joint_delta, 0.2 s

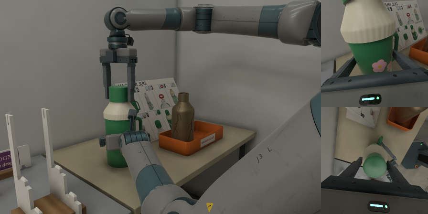R joints 101 35 -102 83 99 -85 148, 694 -243 246, 0 0 -100, -98 21 0, 91. L joints 35 -2 -53 76 -152 23 -1, 704 -258 90, 59 -77 -24, -80 -60 0, 128. Torso joints 732. Camera 295 502 387, 31 -93 -21, -95 -31 0

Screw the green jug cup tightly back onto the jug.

R515498505498507483485500 L479515512542486519504500
